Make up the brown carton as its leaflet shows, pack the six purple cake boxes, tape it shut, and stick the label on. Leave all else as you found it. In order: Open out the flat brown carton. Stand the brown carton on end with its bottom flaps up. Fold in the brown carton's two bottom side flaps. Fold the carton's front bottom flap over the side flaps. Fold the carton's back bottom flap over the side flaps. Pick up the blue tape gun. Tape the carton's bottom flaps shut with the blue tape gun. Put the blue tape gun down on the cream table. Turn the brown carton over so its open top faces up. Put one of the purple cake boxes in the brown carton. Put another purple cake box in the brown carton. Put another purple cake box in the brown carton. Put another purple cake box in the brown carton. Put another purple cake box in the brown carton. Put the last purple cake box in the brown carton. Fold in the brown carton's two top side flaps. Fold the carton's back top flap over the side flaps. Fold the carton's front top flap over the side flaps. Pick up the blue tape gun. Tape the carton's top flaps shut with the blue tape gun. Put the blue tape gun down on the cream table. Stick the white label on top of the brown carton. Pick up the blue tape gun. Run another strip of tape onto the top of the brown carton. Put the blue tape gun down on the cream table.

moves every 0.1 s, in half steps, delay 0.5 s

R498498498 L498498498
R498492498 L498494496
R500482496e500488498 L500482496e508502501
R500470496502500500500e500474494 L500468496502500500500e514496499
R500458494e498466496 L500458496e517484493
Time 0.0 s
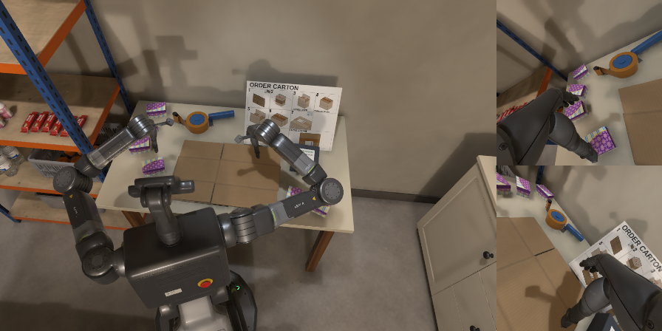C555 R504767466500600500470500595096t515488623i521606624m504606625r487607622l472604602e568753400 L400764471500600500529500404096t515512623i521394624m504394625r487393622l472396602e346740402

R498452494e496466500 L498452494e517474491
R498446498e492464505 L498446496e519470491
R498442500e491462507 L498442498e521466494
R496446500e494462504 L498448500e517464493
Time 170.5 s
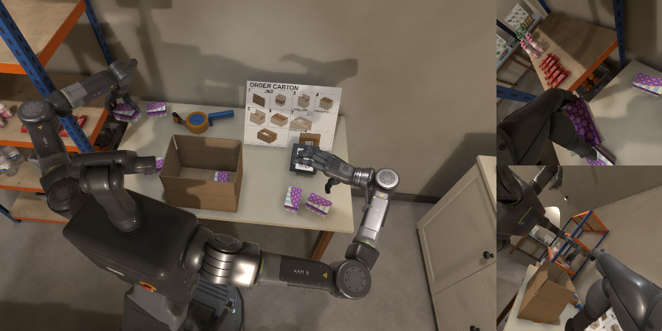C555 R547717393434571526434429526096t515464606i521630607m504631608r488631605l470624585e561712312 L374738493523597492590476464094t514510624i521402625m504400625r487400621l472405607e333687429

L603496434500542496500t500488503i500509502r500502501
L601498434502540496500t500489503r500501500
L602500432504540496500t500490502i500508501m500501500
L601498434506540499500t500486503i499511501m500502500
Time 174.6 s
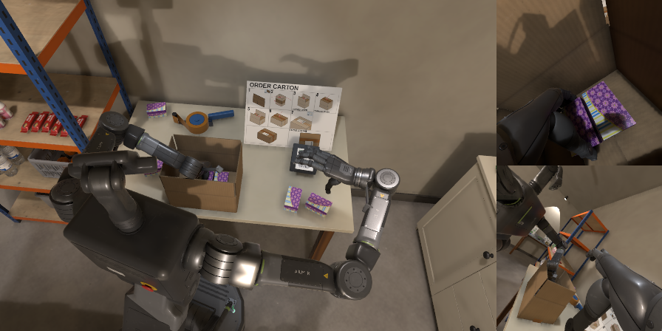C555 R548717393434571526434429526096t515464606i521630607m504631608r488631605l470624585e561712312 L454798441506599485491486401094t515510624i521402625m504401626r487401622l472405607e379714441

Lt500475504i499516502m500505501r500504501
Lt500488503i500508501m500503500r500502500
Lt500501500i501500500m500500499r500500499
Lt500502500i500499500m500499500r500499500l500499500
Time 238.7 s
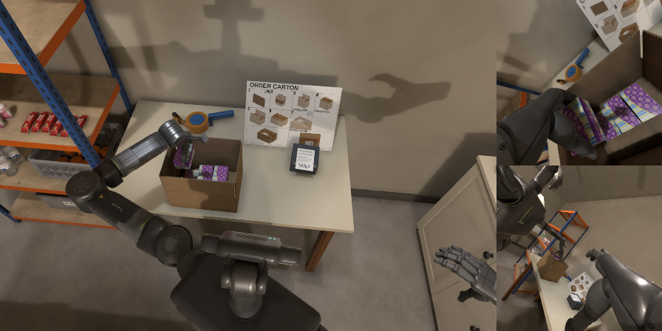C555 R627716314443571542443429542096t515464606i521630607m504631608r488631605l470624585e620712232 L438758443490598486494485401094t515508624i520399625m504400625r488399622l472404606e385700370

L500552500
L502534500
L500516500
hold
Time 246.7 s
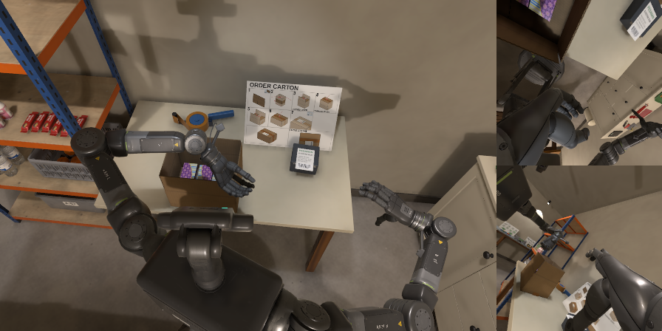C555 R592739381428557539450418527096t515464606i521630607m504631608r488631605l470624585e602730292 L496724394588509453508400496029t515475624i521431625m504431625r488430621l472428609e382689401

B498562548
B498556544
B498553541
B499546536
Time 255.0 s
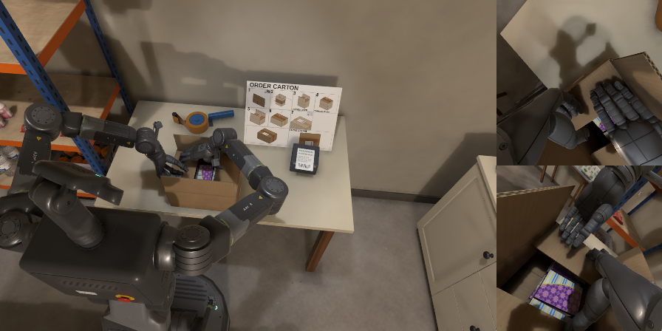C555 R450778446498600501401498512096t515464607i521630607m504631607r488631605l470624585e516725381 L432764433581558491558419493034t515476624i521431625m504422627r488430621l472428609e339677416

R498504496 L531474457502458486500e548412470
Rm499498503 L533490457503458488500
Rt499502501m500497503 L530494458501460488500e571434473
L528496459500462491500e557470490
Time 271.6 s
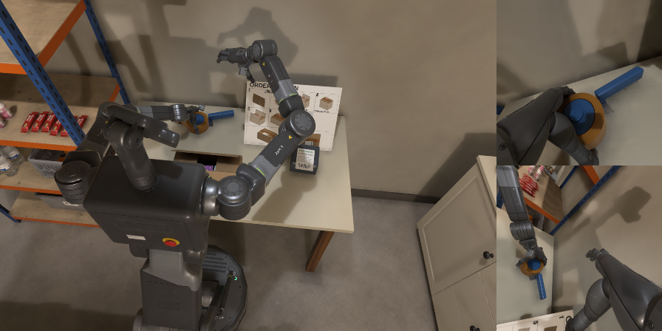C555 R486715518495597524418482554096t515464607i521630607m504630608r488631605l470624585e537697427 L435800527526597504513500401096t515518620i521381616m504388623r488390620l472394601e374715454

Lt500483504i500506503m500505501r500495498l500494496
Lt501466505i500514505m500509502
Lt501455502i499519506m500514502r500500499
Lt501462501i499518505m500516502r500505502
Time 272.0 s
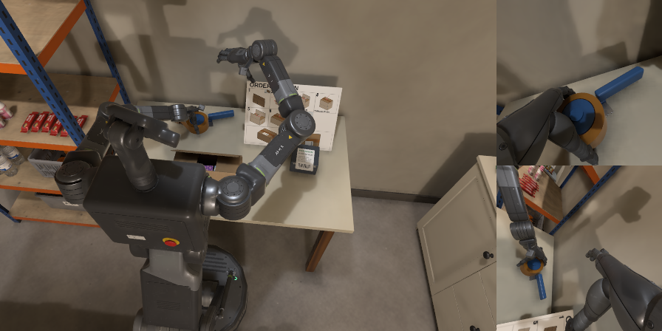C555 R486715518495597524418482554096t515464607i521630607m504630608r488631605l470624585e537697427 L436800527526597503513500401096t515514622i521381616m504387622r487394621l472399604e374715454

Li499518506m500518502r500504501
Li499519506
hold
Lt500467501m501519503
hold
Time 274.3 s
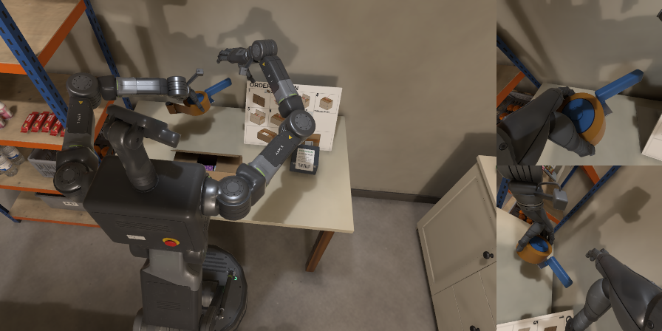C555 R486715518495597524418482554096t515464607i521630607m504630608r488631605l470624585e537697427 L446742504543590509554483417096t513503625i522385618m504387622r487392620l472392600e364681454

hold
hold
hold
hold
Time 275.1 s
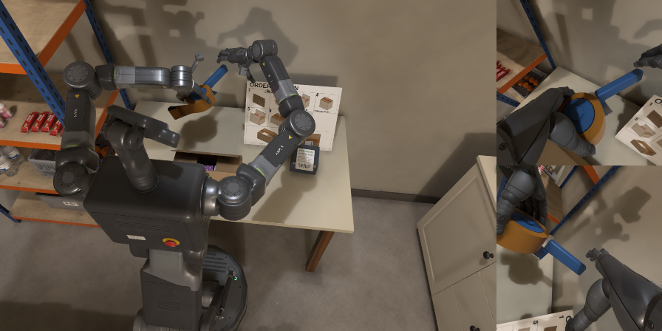C555 R486716518495597524418482554096t515464607i521630607m504630608r488631605l470624585e537698427 L452723490549586516569473433096t514503625i521385618m504387622r487392620l472392600e369671452

B459524499
B452528499
B449529499
B451528499
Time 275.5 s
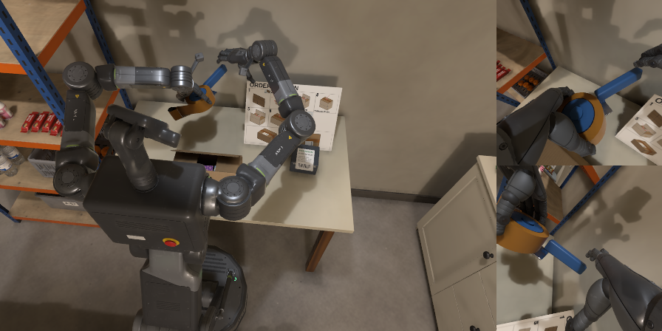C555 R486716517494597524418482554096t515464607i521630607m504630608r488631605l470624585e537697426 L452724489549586515569472433096t515503625i520385617m503387622r487392621l472392600e368671451

Lt500468501i500518506 B456525499
B466520499
B477514499
B489506500
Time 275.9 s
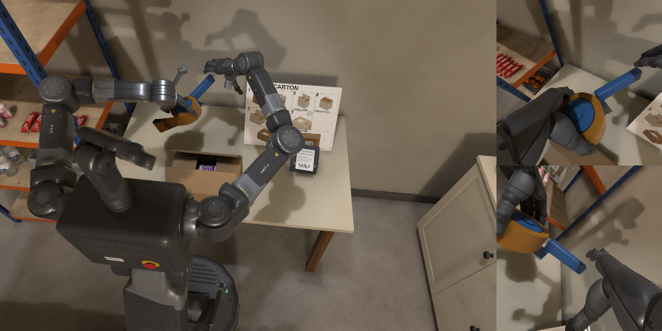C555 R470714495495597525418482554096t515464607i521630607m504630608r488631605l470624585e522697405 L436722467550585516568473432096t515503625i520385617m503387622r487391621l472392600e352671431

hold
hold
hold
Lt499469501m502521503r500501500
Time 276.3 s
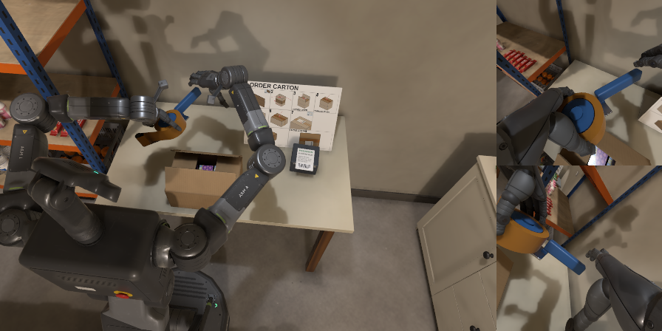C555 R460715482495597525418482554096t515464607i521630607m504630608r488631605l470624585e512698393 L426723454550585515568473432096t515502625i521385617m503387622r487390620l472392600e344671419

hold
hold
Lr500502500
hold
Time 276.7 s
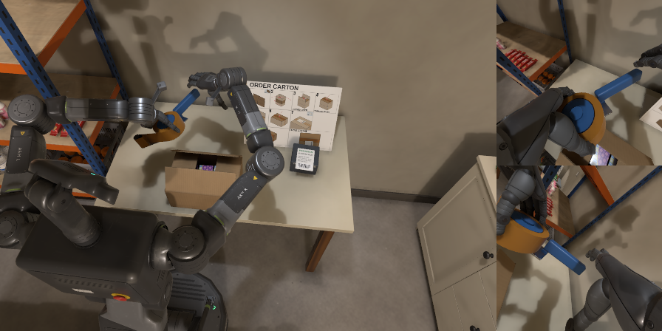C555 R460716482495597524418482555096t515464607i521630607m504630608r488631605l470624585e510698391 L426723454549586515568472433096t515502625i521385617m503387622r487390620l472392600e342671416

Lt501469501r500504501
Lr500506502
R482502495
R448510493 Lt502469501i499518505r500504501
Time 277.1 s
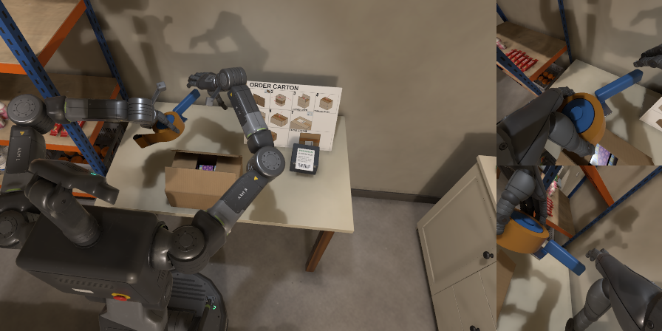C555 R460715481495597524418482554096t515464607i521630607m504630608r488631605l470624585e511698390 L426723453550585515568473432096t513502625i521385618m504387622r487390620l472392600e342671416

R420520493 Lr500501500
R409526494
R416530495 Lr501502501
R431536499 Lr501504501
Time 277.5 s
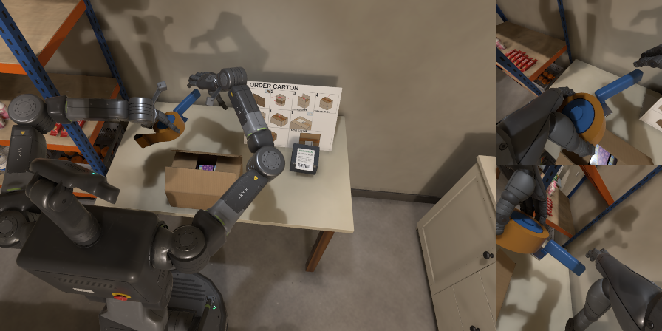C555 R459716481495597524418482554096t515464607i521630607m504630608r488631605l470624585e510698391 L426723454549586515568472432096t513503625i521386618m504388623r487392621l472392600e342671416

R454540501
R478544506 Lr500501500
R491546509 Lr500498500
R495544509 Lr500503501
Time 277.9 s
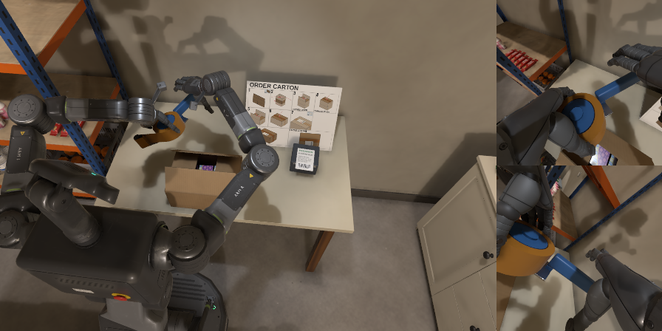C555 R442721480495597524418482554096t515464607i521630607m504630608r488631605l470624585e505700394 L426723454549586515568472432096t514504625i521386618m504388623r487392620l472392600e342671416

R496536506
R499518503 Li499517505r500498499
hold
Lr501500500
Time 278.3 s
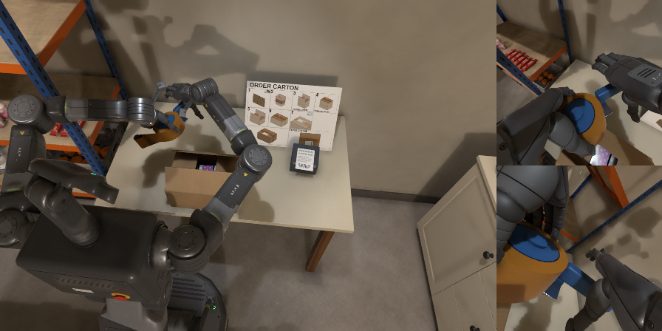C555 R436731482495597524418482555096t515464607i521630607m504630608r488631605l470624585e502704396 L426723454549586515568472432096t514504625i521386618m504388623r487391620l472392600e342671416

Li499516505r501503501
hold
hold
R498496496 Li499517505r500501500
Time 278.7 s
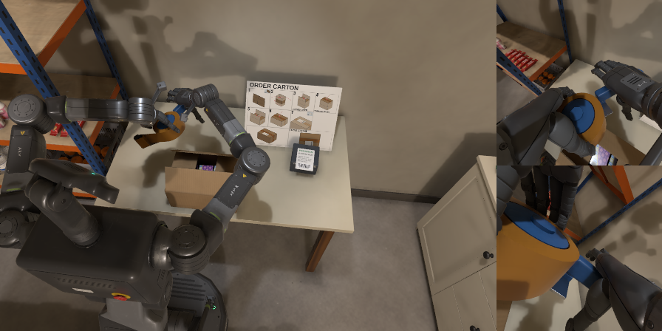C555 R436736483495597524418482554096t515464607i521630607m504630608r488631605l470624585e501707396 L426723454549586515568472432096t514503625i521386618m504388623r487391620l472392600e342671416

hold
hold
Lr500503501
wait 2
Rt513508506i501502499m500501500
Rt545535510i503505497m500503501r499503499l499501499 Lr500501500
Rt564569499i504508494m500515499r498506498l497500499
Rt552595477i505510492m500520494r496511495l494499500
Rt509600461i503506495m500516494r496510494l492499501 Lr500504501
Rt485579461i502503497r497506496
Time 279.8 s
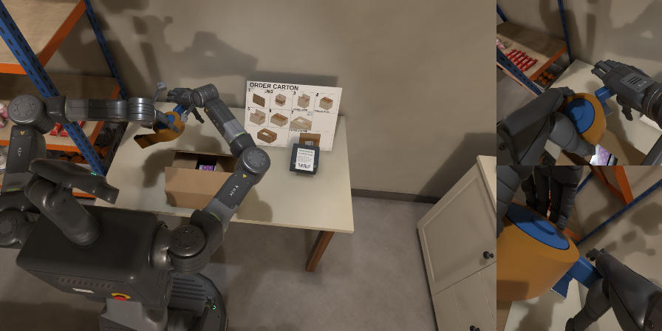C555 R436736483495597524418482554096t515464607i521630607m504630608r488631605l470624585e501707396 L426723454549586515568472432096t514503625i521386618m504388623r487392620l472392600e342671416

Rt488554466i500502499m500501500 Lt504463501i501517506m502514502r502504501
Rt488538476i500484513m500493506r500500501l499500500
Rt487525489i497438522m500451524r501483513l499495505
R476470491493506510500t473519497i496404494m501403506r504428520l505458520 Li500519506r502506502
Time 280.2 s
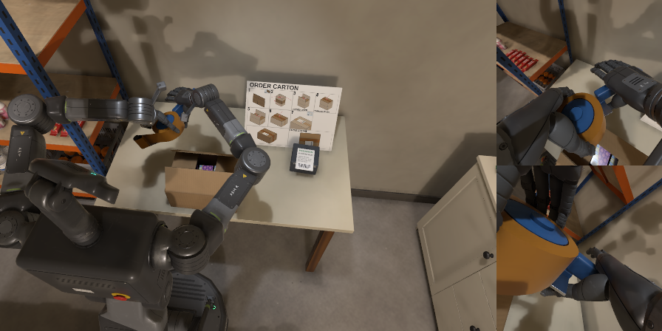C555 R438737484496597525418483554096t578534610i526640600m504649604r484641601l465623585e501707396 L425722454549586516569473433096t512503625i519385617m502387622r486391620l472392600e341670416

Rt464508500i496419455m501400458r507398485l514421502
Rt465506498i499458449m501441439r506418449l517424465
Rt475508495i500490472r503466443l505457454
Rt484504497i500500482l505493466
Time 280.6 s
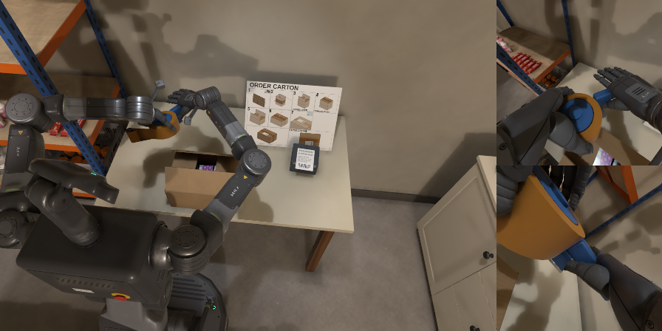C555 R439739484498596528416484552065t578561601i525635605m504647607r483644599l461623585e502708395 L424721454547587518571476434096t510499625i521382616m501383621r485386618l472392600e342669416

Rt492501497i500503484m500503487r500502483 Lt510465500i501516506m500515502r501504501
Rt495501496i500504483m501505488r500504483l503503479
R488492492t499500496i501505483m501505486r500505482l503505478
Rt501501497i501507484m501507486r500506481l503506477 Lt511465501i501517506m499515502r501503501
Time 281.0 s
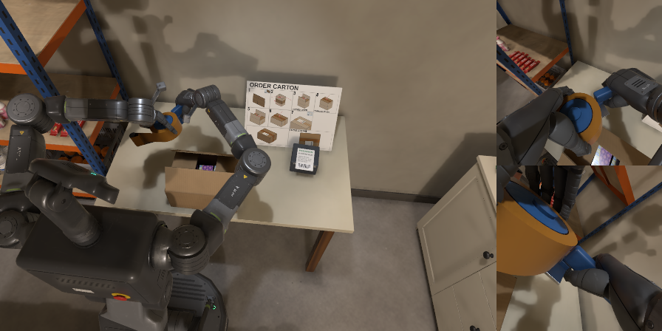C555 R438737484495597525417482553000t542562606i520541578m505538577r490537578l473538578e501707396 L425723453549586517569474432096t507500624i520384616m504385622r486388618l472392600e342671416

Rt501501500i501507482m500507485r500505482l503506476
Ri502508483m500508485r500509482l503506476
Ri502507481m500509484r500507480l503507475
Ri502508482m501509483l502509474
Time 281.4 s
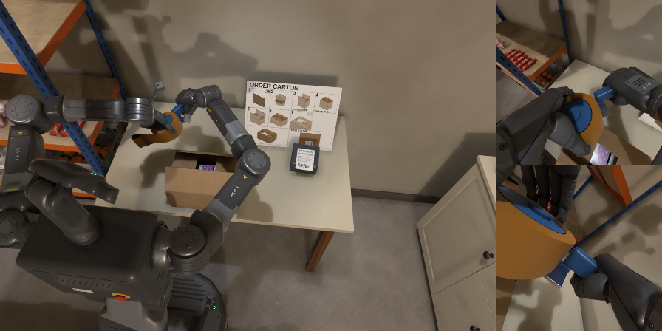C555 R437737484493597525417480552000t533564602i520539575m505536575r490534573l475535572e501708396 L425722453551585515568472432096t507500624i520384617m504385622r486388618l472392600e341671416

Ri501507480r499507479 Lt512464500m499514502r500503501
Ri501507481l502509473
Ri501507480m500509483r499507479
Rm500509482r500507478l503508474
hold
Rr500507477
Ri501507480m501509481 Lt513465500i502517506m498514502
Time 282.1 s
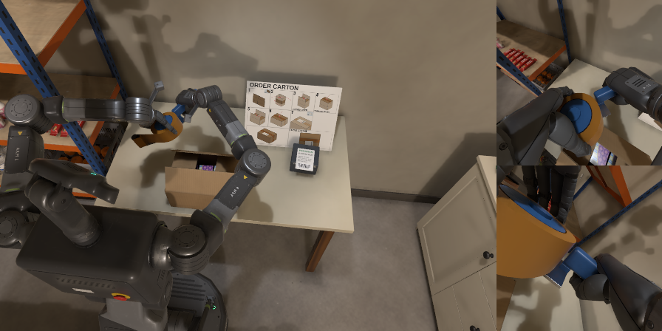C555 R437737484492596526417479552000t535564602i520538574m506536573r491533572l478532571e501708395 L425722453551585514567471432096t508500625i520384617m503385622r486388619l472392600e340671416

Rr499507476
Ri501507479
hold
Rm500509481
Ri502507478 Lt512463500
hold
Rm500509480l502508474
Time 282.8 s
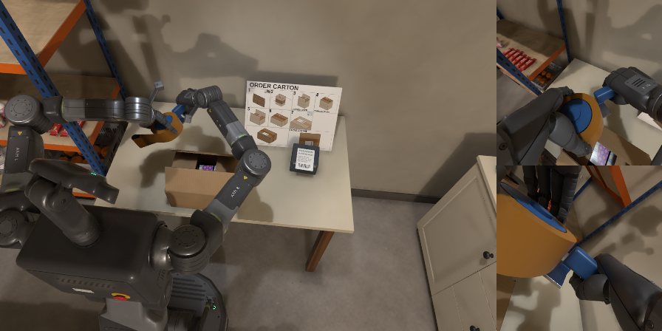C555 R437737484492596526417479552000t535563602i520537574m506535573r491532571l479531570e502708395 L425722453552584514567471432096t508500625i520384617m502385622r486388619l472392600e340671416

Rt499502500i501508478
Rl501508474
Rl501508475
Rl501508474
hold
Rl501508475
hold
Rl500508475
hold
Rr500508476 Lt511464500i503517506m498513502r500502501
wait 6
Rm501510480
hold
hold
Rr499508476
hold
hold
Rm500510480
hold
hold
hold
hold
Lt511463500i504517506
hold
hold
Rl500508475
hold
hold
L503504503t506479502i502509504m499507501r500501500
Rr500508476 Lt501498500i500501500m500501500r500501500
Lt500501500i500499500m500499500r500499499l500499499
Lt500501499i501499499m500498499r500498499l500498499
R490490493 Lt500501499i501499499m501498498r501498499l500497498
Lt500501499i501499499m501498498r501498499l500497498
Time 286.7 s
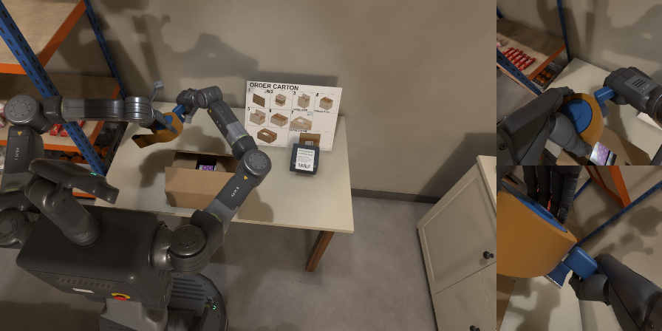C555 R437737484491596527417478552000t535562604i520536573m505534572r491531571l478530570e502709395 L425722453552584514567470432096t509500625i521384617m502385622r486389619l472392600e340671416

Ll501499499
Rm500511482 Lt500501500
Ri500509479 Li501501500r502501500
Rl501509475
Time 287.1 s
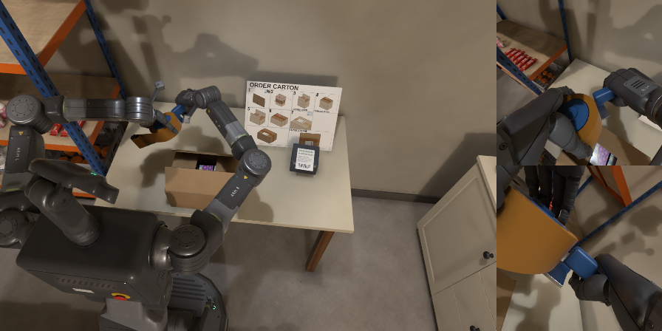C555 R437737484494596526417480553000t535562604i520535572m506533571r491530570l478529569e502708395 L425723454550585515568472433096t508503624i520380615m501383621r484385617l471390598e341671416

Lr502502501
Rr499510477 Li500502500r502503501
Ri501509480m499512483 Lt500499500l502500500
L498490496i500502501
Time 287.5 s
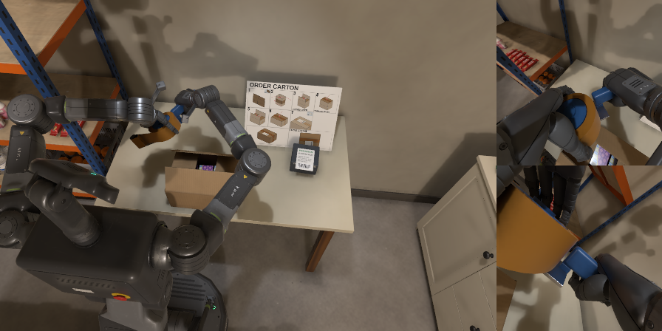C555 R437737483495597526418481553000t535561604i520535572m506532571r492530570l478529569e501707396 L425723454549585516569473433096t508505623i521379614m502381619r485383616l471388597e342671416

Rr498510477 L492470497r502503502l502501500
L486454498l501500500
L481446498l500501500
R519488489504498498500m500512484 L488466492501512502500i500500501
R565472474514490498500 L501510484505536506500t500502500i500501502r501503501l499500500
R608456463523482498500 L515548475509556509500t503511497r500498498l500497498
R625448455523476498500 L520564471510564511500t501510497i500502502m501501500r500497498l500498499
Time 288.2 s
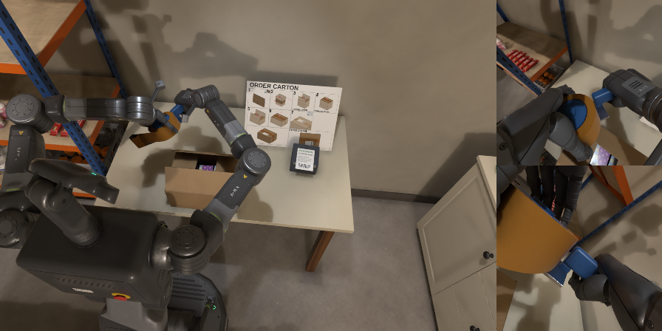C555 R436736483494597525418481553000t535561604i520535572m506532571r491530570l478529569e501707396 L425721454550585516569472433096t509505623i521381614m502381619r486384616l472388597e341670416

R622448454522474499500 L521564470510564511500t501508497i500503502l500498499
R618452456522476499500m499512484 L518560472511562510500t501504498i500503502
R618454459523476498500 L518560472516560510500t502503499r500499500
R619452458525478497500 L517560470519560509500t503503499i500500501m500501500
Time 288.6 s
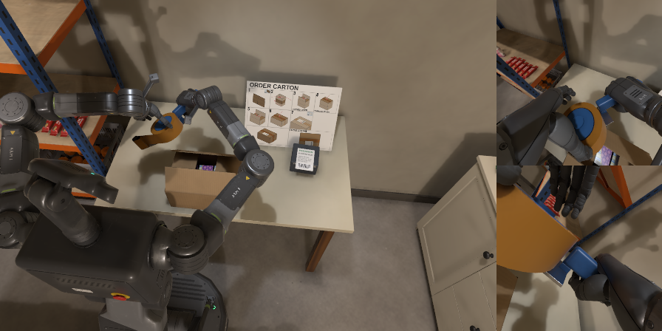C555 R444733481495594533415479548000t535561604i520535572m506533572r491530570l478529569e512708389 L423717452550586509557475421096t510511622i521382616m502381619r487386617l472388596e336670415

R618452456526480499500 L517560470523560507500t502503499i500499500
R623454456526480499500 L519560469524560509500t502503499e495528504
R623454456525480497500 L514550474519548507500t501502499m501500500e502520504
R621454457527482496500 L507526486510526502500
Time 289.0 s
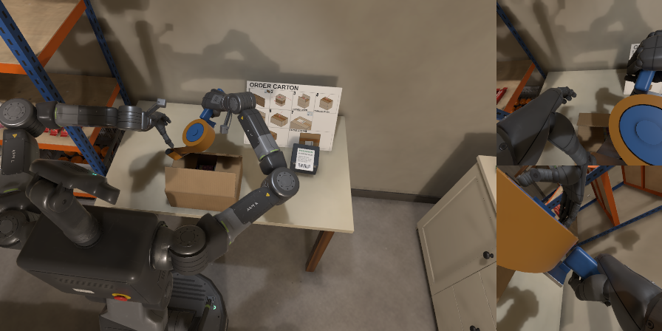C555 R467725473491588547408474530000t535561604i520535572m506533571r491529570l478529569e523709377 L428729446544590495522484404096t511518619i521384618m503382619r487383615l472386595e333676416

R619454458527482496500
R618456459527482496500m500512485 L497498497500500500500
R596462464522486499500i500510481 L497496497
R550478479511492499500
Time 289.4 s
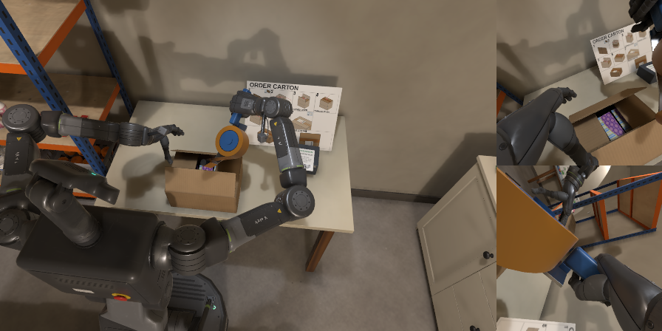C555 R495715465484575565404472508000t535561604i520535572m505533571r491529570l478529569e533709361 L432744440534594492475501403096t514522618i521384618m503383619r487383616l472386595e331683417

R512490492m499512485
hold
hold
R497496497496500500500
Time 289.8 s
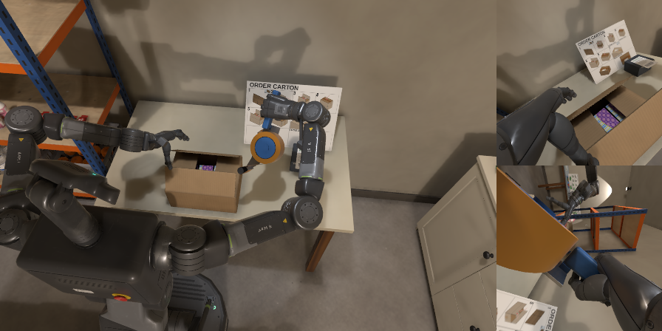C555 R520706457477559577404475490000t535561604i520535572m506533571r491529570l478529569e536707356 L433746439532594492468503405096t515522617i521384618m504383619r487383616l472386596e331684417

L499500498t500499501i500503502m500503502r501503502l500502502
R491500491505496497500 L499518498t500492505i500508505m500508505r501509505l500507506
R483504486517490494500 L497540499t500488506i500512507m500513506r500513506l500511507
R478508481523488494500 L495550498t500489505i500512505m500513504r500512504l500509506
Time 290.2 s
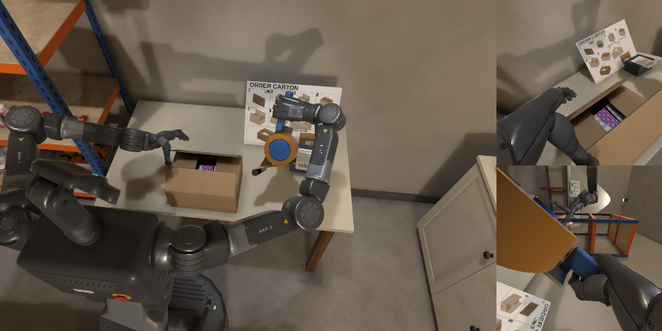C555 R524704456475557579404476487000t535561604i519535572m505533572r491529570l478529569e536707357 L433746439533594492468503405096t515522617i521384618m504383619r487383616l472386596e331684417

R476508481525486493500 L496546500t500493503i500507503m500505502r500504502l500504503
R476508480525486493500 L497540499t500496501i500503500m500504500r500503500
R476510482526486494500l500510475 L498536496t500497501
R476516482526484494500i501510481 L497534497t500492502i500501500m500503500r500506500l500503502
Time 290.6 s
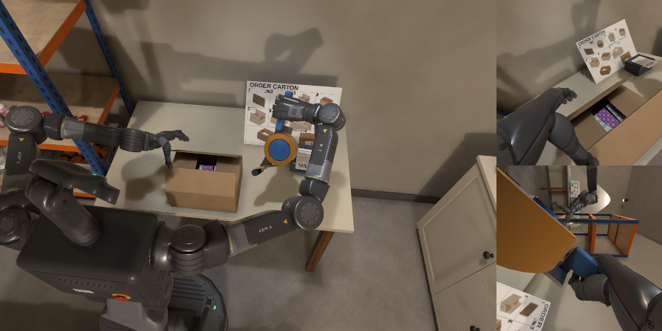C555 R523705455474554580404477484000t535561604i519535572m505533572r491529570l478529569e536709355 L433748439532594492468503405096t515519620i521389622m504388623r488388619l472392600e331687418

R473522480527484492500 L497536497i500499500
R470526479527486492500r499510477 L497538497t499493502i500499500m500502501r500504500
R470532479528486494500m500513486 L497538497t499496501i499500500r500501500l500502501
R470538479525486493500 L497540497i499500500m500502500r500502500
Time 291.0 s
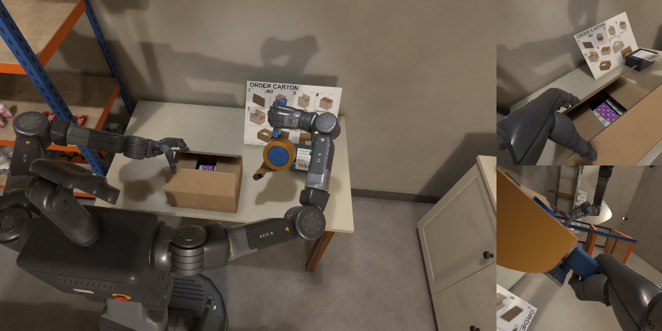C555 R519707453469540586405485473000t535561604i519535572m505533572r491529570l478529569e537712350 L432757439533594492468503405096t515510624i521400626m504397625r488396622l472399604e331692418

R468542479522486494500 L497542497t500498500r500497500l500496498
R469540481519488493500 L497544497t500498500i501501500
R472540482517490494500 L496546495t500497500
R481526487509494496500 L496536495t500499500
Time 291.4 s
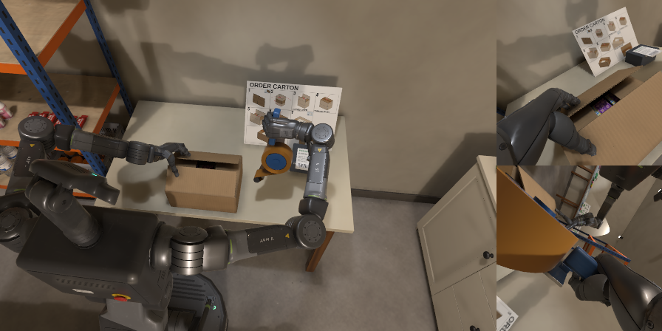C555 R513712449460520590409499460000t535561604i520535572m505533572r491529569l478529569e537718344 L433765439533594492468503405087t515503626i521401626m505400626r488402621l472403606e332698419

R491510495 Lt499502499i500499499m499499500
Lt499504499i500498499m499498500
Lt499505499
L497524495i500498500
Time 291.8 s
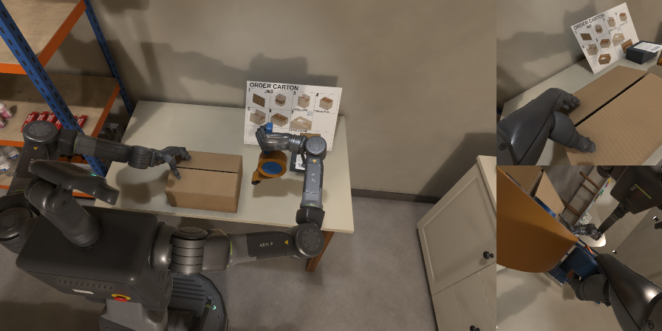C555 R508719445453507588412509453000t535561604i520535572m506533572r491529570l478529569e537722341 L433770439533594493468504405083t515500626i520402627m505402625r489400621l473401605e333701419

R498498501499500498500m499512485 L497524495t499505499i500498500r498499501
R489502501 Lt499506499
R473514504r498510477
R459524506 Lm500499500r498498500
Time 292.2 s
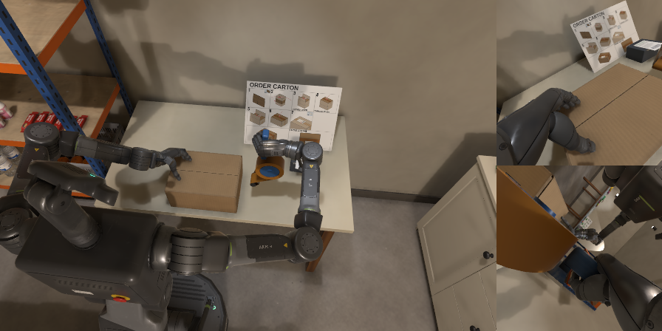C555 R505723443451503587414512451000t535561604i520535572m506533572r491529570l478529569e536724340 L432772439533594493468504405083t516500626i521402626m504401625r489400621l473400605e333703419

R454530506
R458526504i501510482
R464516503
R469508504
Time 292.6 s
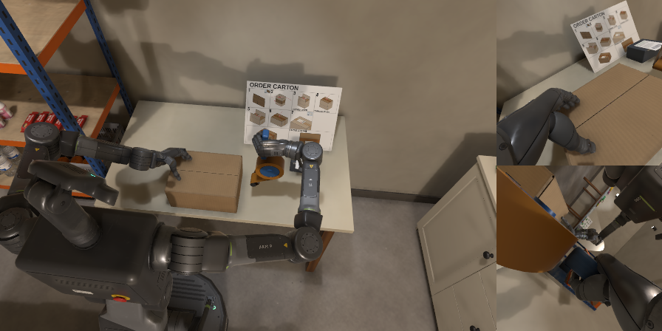C555 R504724443451503587414512451000t535561604i520535572m505533572r491529569l478529569e536725340 L433772440533594493468504405086t516501626i521400626m504400625r489401622l473400605e333703419

R473500504
R479490503 Lt499505499
R486476502
R492466502499500503500
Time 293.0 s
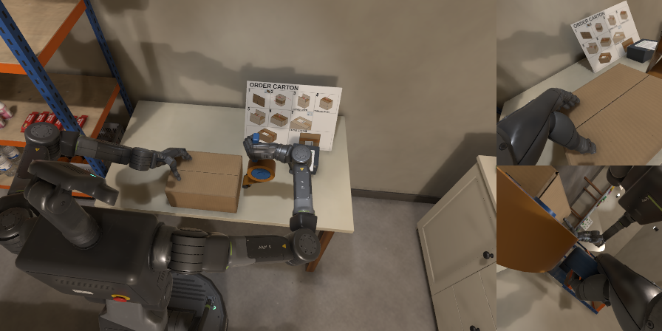C555 R496729444451503587414512451000t535561604i520535572m505533572r491529569l478529569e535728339 L433772440533594493468504405087t516502626i521400626m504399625r489401621l473400605e333703419

R494462501
R492464502
R488468503498502501500
R484474503499502498500
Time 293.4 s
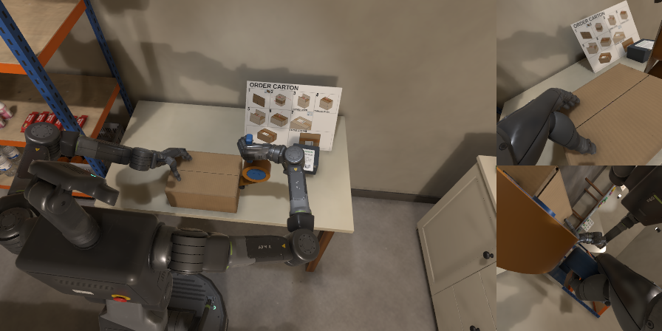C555 R491730445451504587414514451000t535561604i520535572m505533572r491529569l478529569e535728340 L433772440532594494468505405088t516503626i521400626m504399625r489401621l473400605e333703419

R479480503499502498500
R476484505497500499500
R473488504497500497500
R471490505498502496500
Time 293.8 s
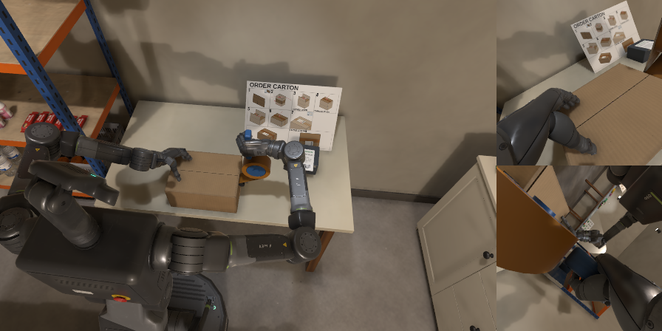C555 R491724445451504587414515451000t535561604i520535572m505533572r491529569l478529569e536726341 L433772440533594494468505405089t516503626i521400626m504399625r489401621l473400605e333703419

R469492505498502496500
R469494505499502498500
R468498506499502498500
R467502504498500496500
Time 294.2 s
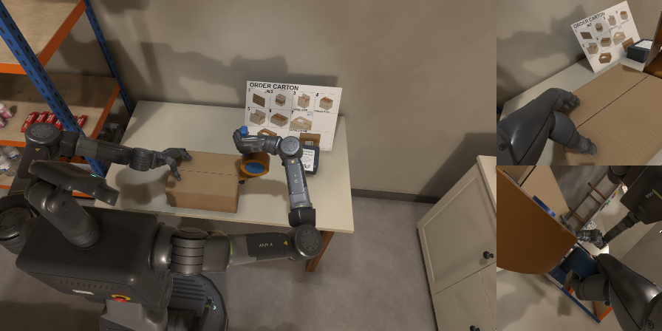C555 R487721445451508587415520450000t535561604i520535572m505533572r491529569l478529569e536723342 L433772440533594494468505405089t516503626i521400626m504399625r489400621l473400605e333703419

R465502505498500496500m499513486
R465502505499502498500
R465500505500502500500
R461500507498502501500t499503498
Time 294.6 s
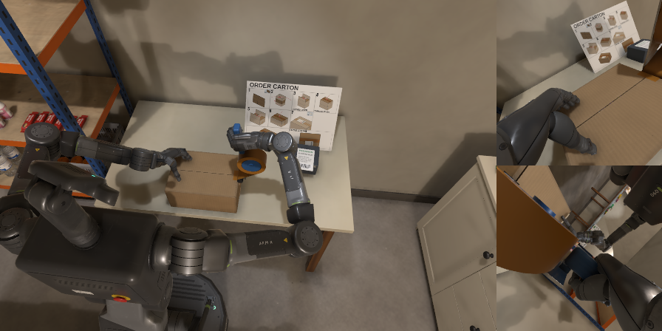C555 R483719446452511587417524450000t535561604i520535572m505533572r491529569l478529569e536722344 L433772440533594494468505405089t517503626i521400626m504399625r489400621l473400605e333703419

R455502508498502501500r499510477
R452504507499502503500
R452508507500500504500t499503499
R460510508500500500500
